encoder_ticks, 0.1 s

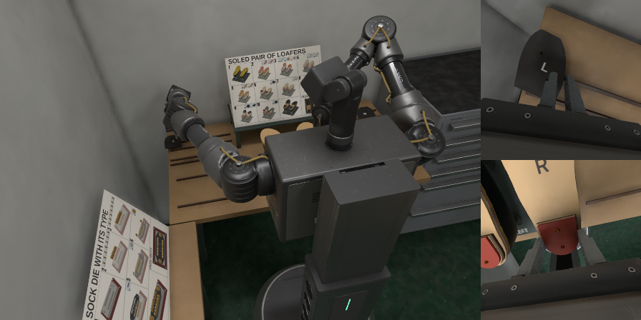R joints 118 5 -102 140 -63 11 46, 310 -72 175, 0 0 -100, -2 -100 0, 53. L joints 92 26 -127 37 -52 19 -61, 731 460 47, 27 8 -96, 11 -99 -6, 13. Torso joints 660. Base. Camera -546 327 1057, 71 -8 -70, -19 -98 -7
3392,2109,886,3646,1336,2170,2570,53,3091,2347,599,2474,1451,2267,1348,13,660,0,0,2048

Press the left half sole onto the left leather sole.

3392,2110,885,3646,1336,2171,2569,43,3095,2362,573,2424,1469,2348,1291,53,660,0,0,2048
